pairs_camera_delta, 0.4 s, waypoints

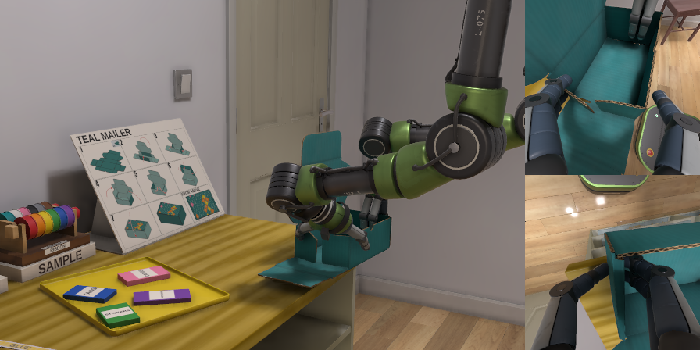R 263 138 1568, -15 99 7, -53 -2 -85, 5, tips 0 -11 142, 12 11 144, -12 11 145. L 153 135 1398, 17 43 89, 94 19 -28, 118, tips 0 67 146, 12 -64 148, -12 -72 145. Base. Camera 478, 1 -98 -20

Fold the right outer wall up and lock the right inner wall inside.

R: position x=+0 y=+0 z=+0 rotation rx=-0.1 ry=+0.0 rz=+0.0 grip=-5 thumb thumb_x=+0 thumb_y=+21 thumb_z=-11 index index_x=+0 index_y=-19 index_z=-10 middle middle_x=+0 middle_y=-20 middle_z=-11 | L: position x=-38 y=+0 z=-68 rotation rx=+3.0 ry=-3.4 rz=+5.4 grip=-3 thumb thumb_x=+0 thumb_y=+0 thumb_z=+0 index index_x=+0 index_y=-3 index_z=-2 middle middle_x=+0 middle_y=+8 middle_z=+3 | base forward=+0 left=+0 turn_left=+0.0
